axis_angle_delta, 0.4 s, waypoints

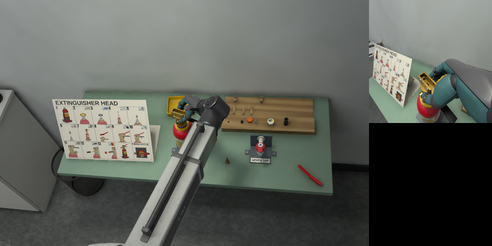R 677 99 288, -28 56 -78, 91 42 -3, 29, tips 15 24 122, 24 67 123, 6 67 122, -8 29 64, -17 31 56. Base. Camera -91 -357 1557, 48 28 -83, 29 -95 -15

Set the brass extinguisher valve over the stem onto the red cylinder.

position: -0.3 -0.1 0.0; rotation: -0.01 -0.01 -1.00 34.3; gripper: 1.5; thumb: 0.2 1.7 -0.5; index: -0.1 -0.9 -0.2; middle: 0.0 -0.7 -0.2; ring: 0.0 0.0 -0.2; little: 0.1 0.0 0.1
base: -0.1 0.0 0.0
